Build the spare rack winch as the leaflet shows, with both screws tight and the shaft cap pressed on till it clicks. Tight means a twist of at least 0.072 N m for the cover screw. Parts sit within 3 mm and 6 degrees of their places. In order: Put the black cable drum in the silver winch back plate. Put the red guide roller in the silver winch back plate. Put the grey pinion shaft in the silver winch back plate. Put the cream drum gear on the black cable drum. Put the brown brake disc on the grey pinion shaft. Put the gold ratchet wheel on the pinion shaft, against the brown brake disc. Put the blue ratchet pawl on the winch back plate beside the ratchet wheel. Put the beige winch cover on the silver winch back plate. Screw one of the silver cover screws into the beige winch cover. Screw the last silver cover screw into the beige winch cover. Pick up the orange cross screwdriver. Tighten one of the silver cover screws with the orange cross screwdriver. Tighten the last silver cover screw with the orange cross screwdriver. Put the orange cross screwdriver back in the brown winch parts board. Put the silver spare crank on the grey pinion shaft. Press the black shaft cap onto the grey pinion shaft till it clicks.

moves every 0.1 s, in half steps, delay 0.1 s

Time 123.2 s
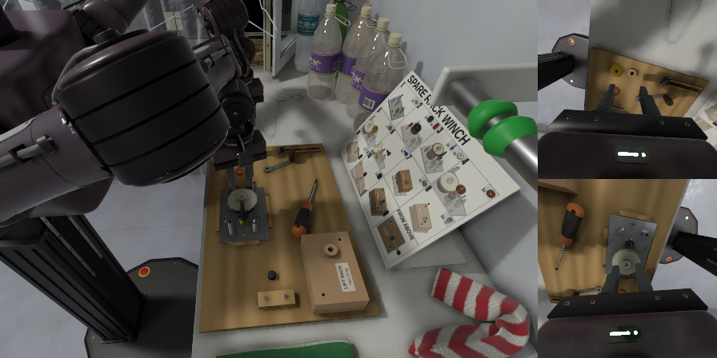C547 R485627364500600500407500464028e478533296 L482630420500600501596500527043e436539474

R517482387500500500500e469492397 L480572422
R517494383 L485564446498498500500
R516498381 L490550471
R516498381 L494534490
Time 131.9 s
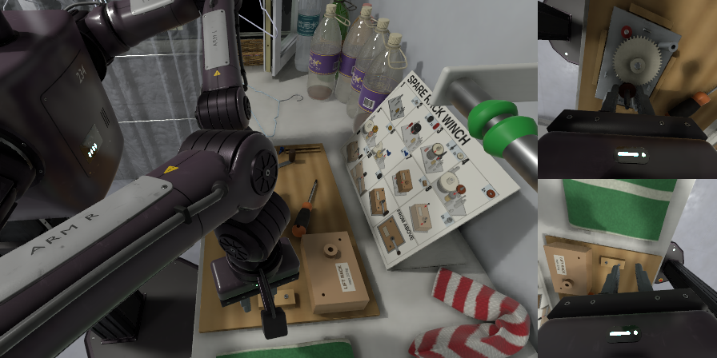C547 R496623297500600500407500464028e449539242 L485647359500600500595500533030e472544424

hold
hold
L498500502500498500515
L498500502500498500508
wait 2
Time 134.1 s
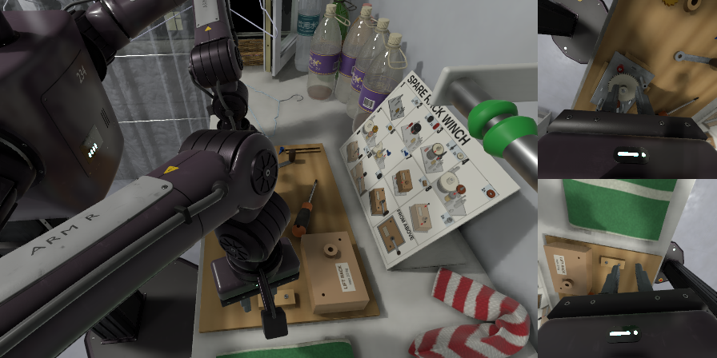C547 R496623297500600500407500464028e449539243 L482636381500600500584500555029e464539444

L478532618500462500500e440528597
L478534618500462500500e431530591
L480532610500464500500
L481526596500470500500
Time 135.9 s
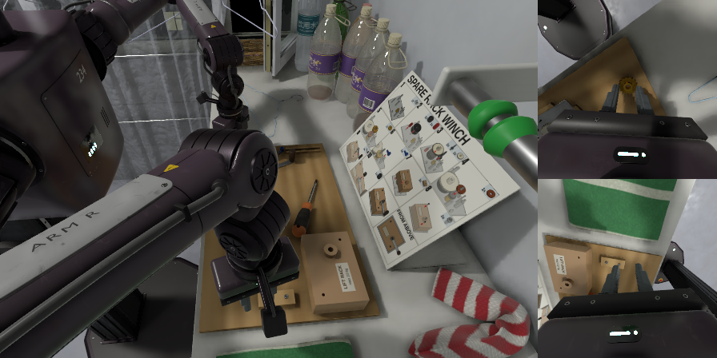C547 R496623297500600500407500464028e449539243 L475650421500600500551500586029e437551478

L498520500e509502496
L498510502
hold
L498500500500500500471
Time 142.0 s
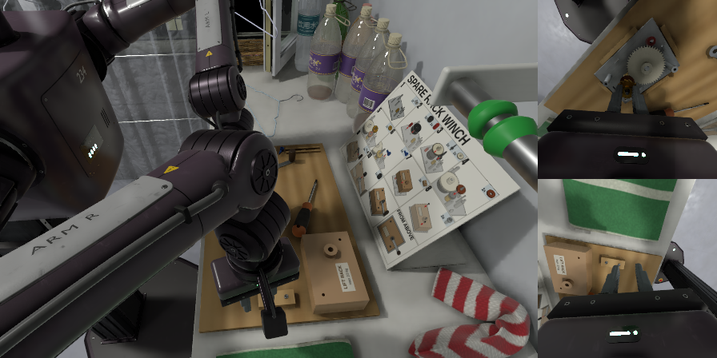C547 R496623297500600500407500464028e449539243 L485639359500600500565500576017e470539426

L498508502
L497510503
L497510503
L498508502
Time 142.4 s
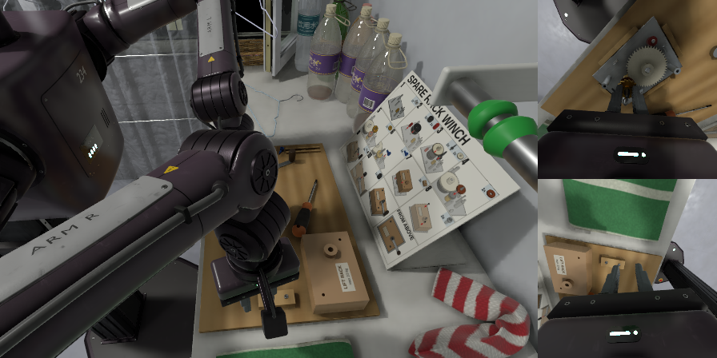C547 R496623297500600500407500464028e449539243 L485641359500600500565500576017e471540425

L498508502
L498510502
L498510502
L498508502
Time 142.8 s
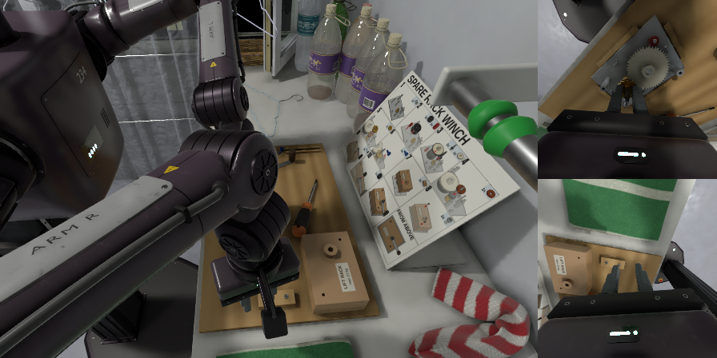C547 R496623297500600500407500464028e449539243 L485644359500600500565500576017e471542425

L498504502e501500496
L498502502e499496494
hold
hold
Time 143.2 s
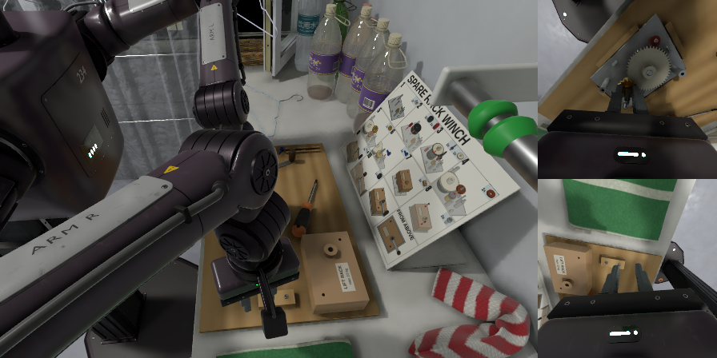C547 R496624297500600500407500464028e449539243 L485645359500600500565500576017e471542424

hold
L498498502500500500515
L498498502500500500507
hold
hold
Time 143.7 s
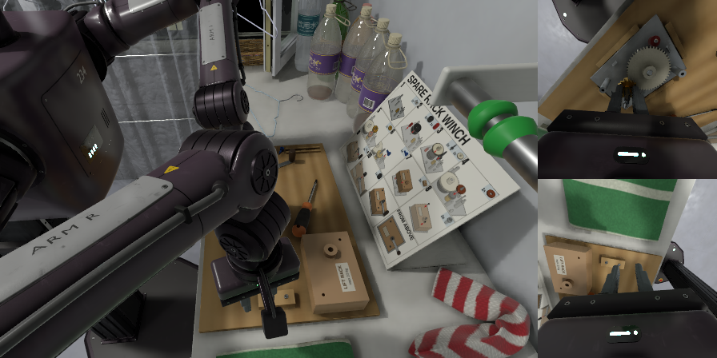C547 R496623297500600500407500464028e449539243 L485645359500600500565500576017e471542424

hold
hold
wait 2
L498496502
L498488502
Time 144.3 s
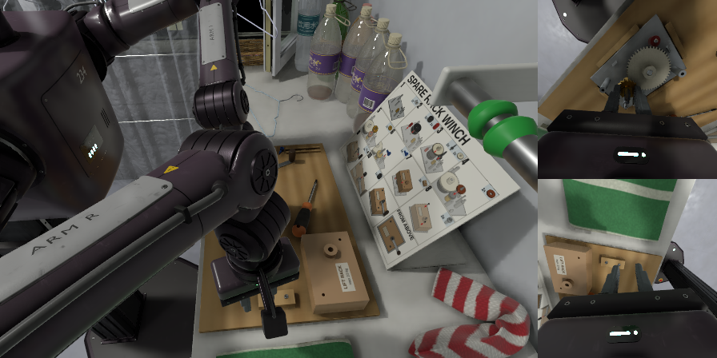C547 R496623297500600500407500464028e449539243 L485645359500600500565500576024e471541424

L497472503
L497452503
L498444502
L500452502
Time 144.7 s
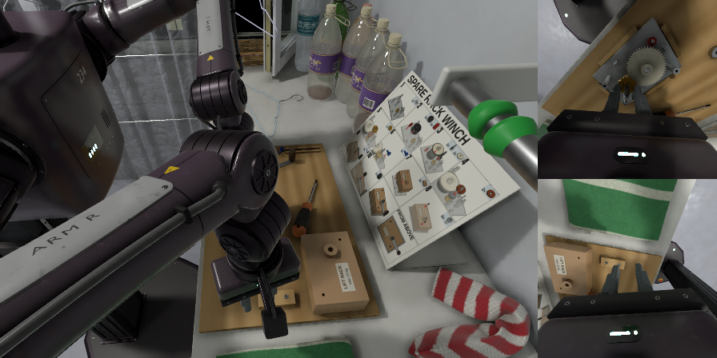C547 R496624297500600500407500464028e449539243 L485639359500600500565500576024e470538425

L502468511500498502500
L506484528500492502500
L516494550500484500500e490496537
L526498577500474500500e484498556
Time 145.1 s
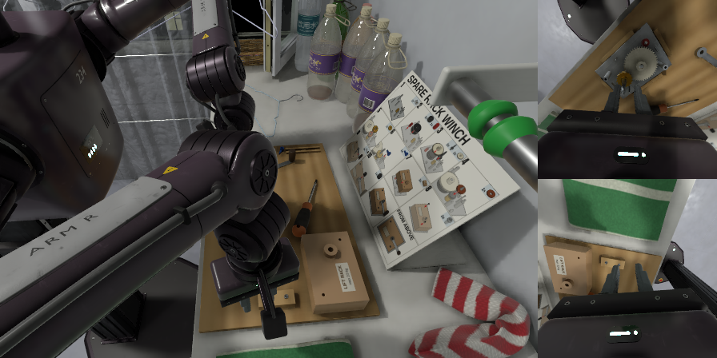C547 R496623297500600500407500464028e449539243 L486631362500600500563500578024e468535429

L536498598500468500500e478506571
L539500611500466500500e471508576
L539500613500464498500e468508571
L539500613500462498500e467510565
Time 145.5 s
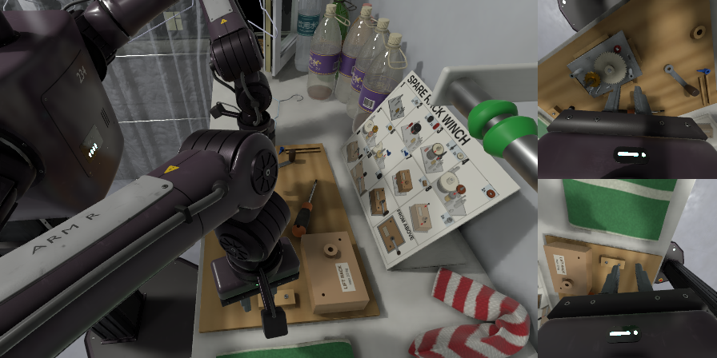C547 R496624297500600500407500464028e449539243 L494631382500600500544500590024e462536445

L541506613500462500500e469514557
L541518613500464500500e476522546
L540534609502464500500e481528539
L535550602502466500500e490532528
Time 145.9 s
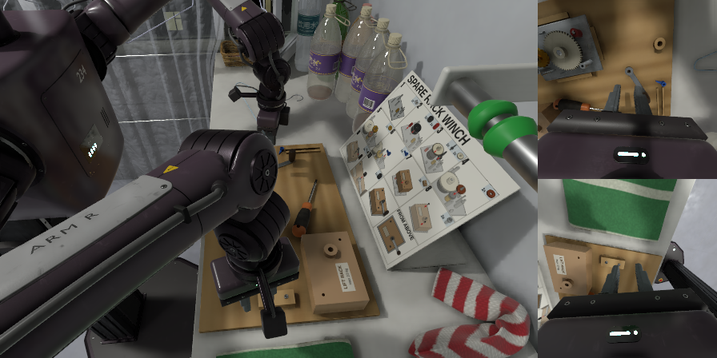C547 R496623297500600500407500464028e449539242 L503633407500600500516500599024e455539458

L530554586500472498500e496530520
L521548562500480498500e502528511
L512534537500488498500e505524505
L504518517e506520501
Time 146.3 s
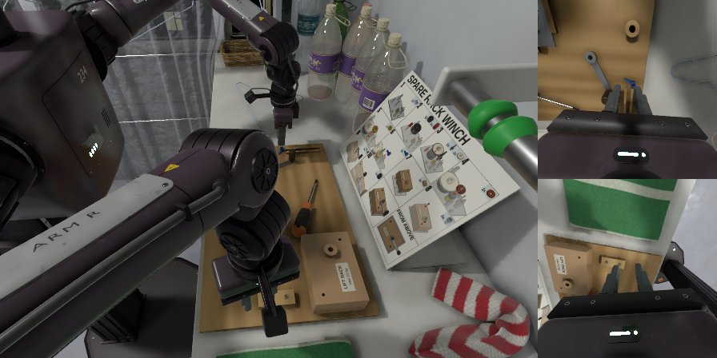C547 R496623298500600500407500464028e449540242 L510644426500600500494500600024e453545464

L499506504500498500500e506514499
hold
hold
L498500500
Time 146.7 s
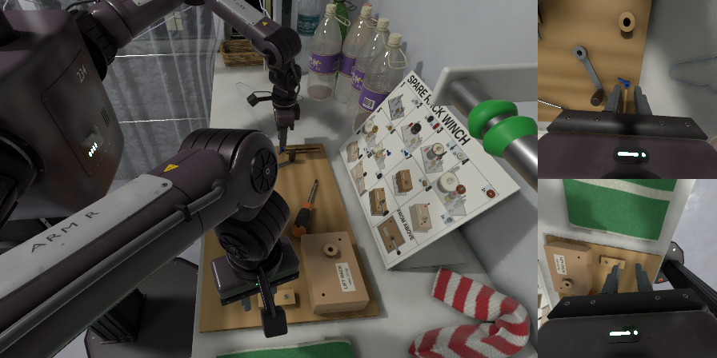C547 R496623297500600500407500464028e449539242 L511647428500600500492500600024e453548465

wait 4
L498498500
L498498498
hold
hold
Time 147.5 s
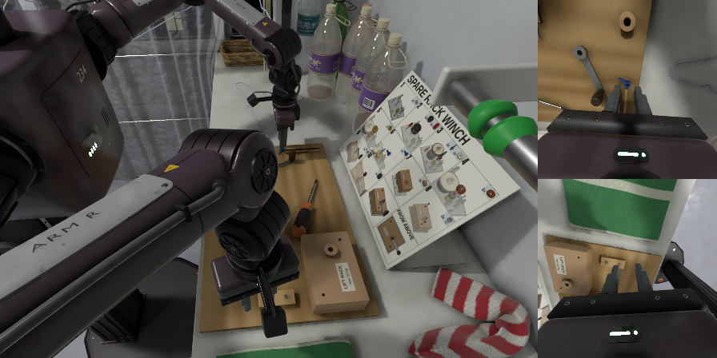C547 R496623297500600500407500464028e449539242 L511647428500600500492500600024e453548465

hold
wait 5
L498506502
L498514502
L498524502500498498500
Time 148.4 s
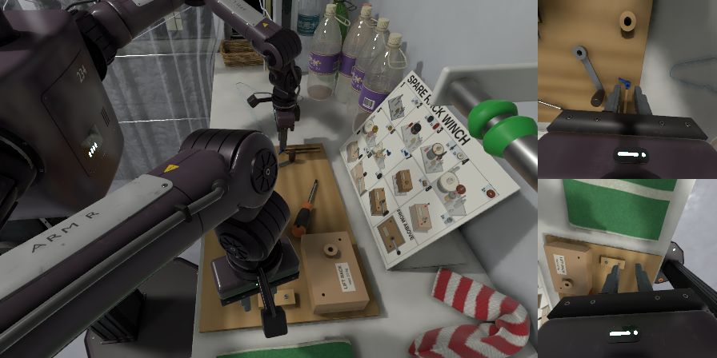C547 R496623297500600500407500464028e449539242 L511648428500600500492500600024e453548465

L498528502
L498522502
L498510502
L498502500
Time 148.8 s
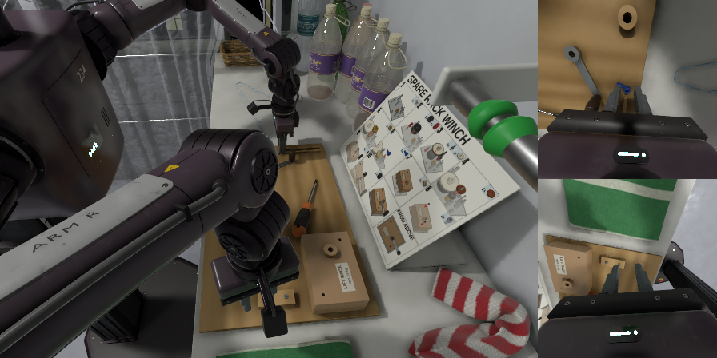C547 R496623298500600500407500464028e449539242 L511654428500600500491500600024e454551465

L498500500500500500476
hold
hold
hold
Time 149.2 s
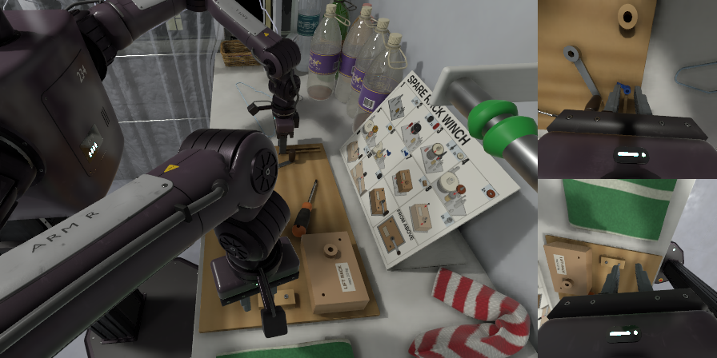C547 R496623297500600500407500464028e449539242 L511654428500600500491500600023e454551464

hold
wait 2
L498492500
L496480499
L495456495500504500500
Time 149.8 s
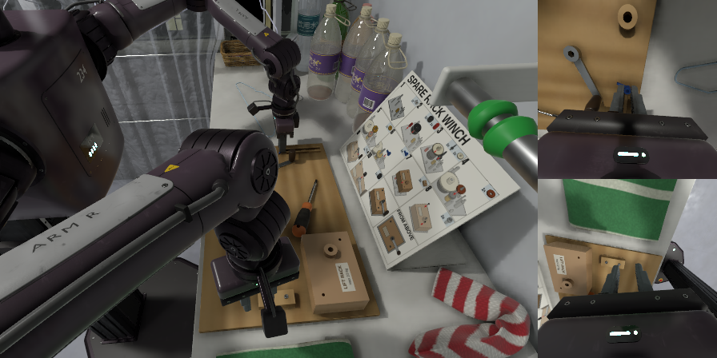C547 R496623297500600500407500464028e449539242 L511653428500600500491500600012e454551464

L495434487500512500500
L489422465500532500500e500456484
L482420443502552500500
L476434421502570500500
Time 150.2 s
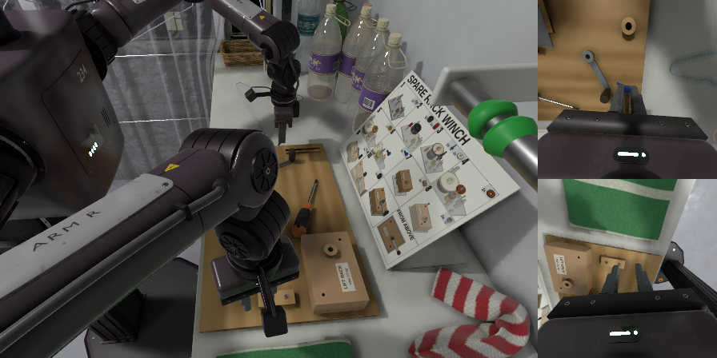C547 R496623298500600500407500464028e449539242 L510641424501600500503500600012e452545464

L473454406500582502500
L474474402500588502500e528470445
L475490400500588500500e530472439
L473498400500588500500e530480437
